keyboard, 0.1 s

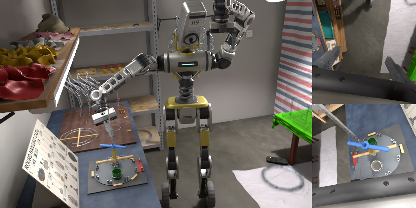R -248 609 1109, 34 74 -59, -94 24 -24, 0. L 305 260 1312, 0 100 0, 100 0 -1, 110. Base. Camera 791, -2 38 92, 100 6 0

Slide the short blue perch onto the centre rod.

-
